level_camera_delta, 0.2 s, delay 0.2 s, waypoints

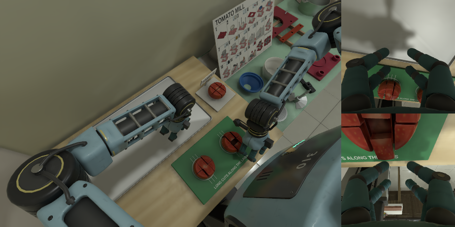R 324 642 143, 25 92 -31, 78 0 62, 29, tips 19 -23 132, 19 23 131, -19 22 131, -19 -22 131. L 28 606 220, 0 100 0, 62 0 79, 30, tips 18 23 131, 19 -23 131, -19 -22 131, -19 22 131. Base. Camera 1554, 2 90 43, 100 -2 0

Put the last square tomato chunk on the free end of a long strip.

R490500517500500500501t500499500i500500500m500500500r500500500 L500500500500500500501t500500500i500500500m500500500r500500500 B500500500
